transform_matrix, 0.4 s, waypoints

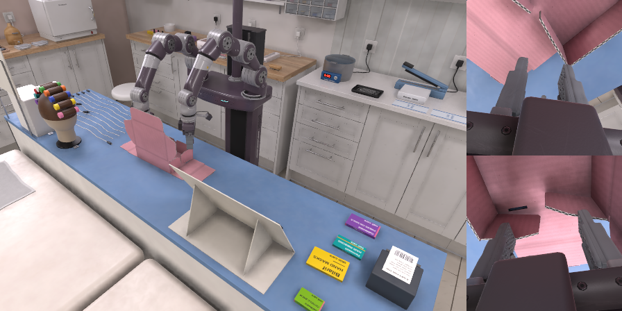R 529 -121 78, -1 0 -100, 100 -1 -1, 75. L 483 119 109, 1 -1 -100, -80 -59 0, 38. Base. Camera 1353 941 860, -68 -46 -57, -57 82 2
right matrix: 0.015 1.000 -0.012 0.529 1.000 -0.015 -0.001 -0.121 -0.001 -0.012 -1.000 0.078; gripper: 0.075
left matrix: 0.593 -0.805 0.005 0.483 -0.805 -0.593 -0.007 0.119 0.009 0.000 -1.000 0.109; gripper: 0.038
base: 0.000 0.000 0.000

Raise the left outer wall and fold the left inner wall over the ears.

right matrix: 0.012 0.999 -0.032 0.528 1.000 -0.012 0.000 -0.120 -0.001 -0.032 -0.999 0.067; gripper: 0.076
left matrix: 0.940 -0.342 0.007 0.514 -0.342 -0.940 -0.001 0.221 0.007 -0.002 -1.000 0.086
